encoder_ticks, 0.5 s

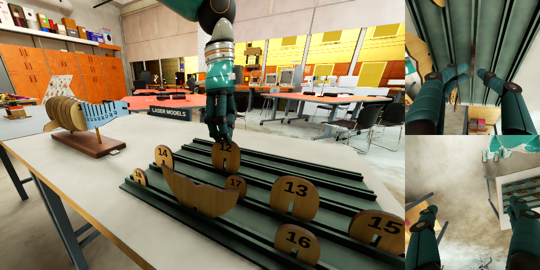R joints 19 147 19 88 -30 109 111, 292 -329 1333, 0 0 -100, 0 100 0, 126, tips 0 -75 146, 12 74 147, -12 74 147. L joints 120 72 -119 107 -63 56 53, 451 231 951, -1 -16 -99, 98 18 -4, 16, tips 0 18 145, 12 -16 147, -12 -16 147. Torso joints 472. Base. Head 41 20. Camera 178 61 1064, 71 62 -34, 66 -75 0
2269,3718,2264,3045,1703,3292,3310,126,0,-75,146,12,74,147,-12,74,147,3413,2869,696,3264,1332,2685,2652,16,0,18,145,12,-16,147,-12,-16,147,472,0,0,2048,2517,2276

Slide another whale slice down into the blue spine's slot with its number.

2269,3718,2264,3045,1703,3291,3310,126,0,-75,146,12,74,147,-12,74,147,3394,2858,693,3261,1321,2668,2653,0,0,10,145,12,-4,147,-12,-5,146,472,0,0,2048,2516,2276
